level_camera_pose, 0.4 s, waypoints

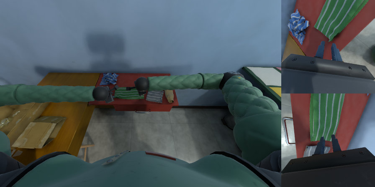R -15 585 495, -12 85 52, -40 -52 76, 23. L -228 597 449, 0 82 57, 36 53 -77, 23. Base. Head 0 52. Camera 1435, 0 79 62, 100 0 0
R496646374488585552460448576023 L443649362500582557536553423023 B500500500 E500500

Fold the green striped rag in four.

R489645382492593536438467571027 L443649365498589546557539427027 E501500
